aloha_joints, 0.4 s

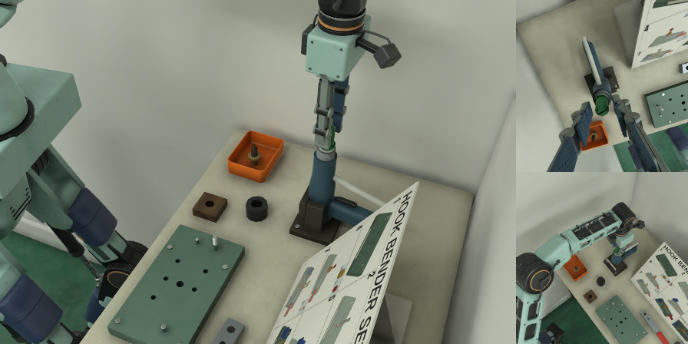R joints -34 43 -40 76 27 71 5, 601 98 228, 0 0 -100, -21 -98 0, 37. Torso joints 371. Base. Camera 682 -602 791, -20 70 -69, 96 27 0
[-0.588, 0.744, -0.696, 1.325, 0.473, 1.240, 0.088, 0.27, 0.371, 0.000, 0.000, 0.000]

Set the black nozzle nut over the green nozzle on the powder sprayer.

[-0.588, 0.740, -0.697, 1.320, 0.470, 1.248, 0.091, 0.44, 0.371, 0.000, 0.000, 0.000]
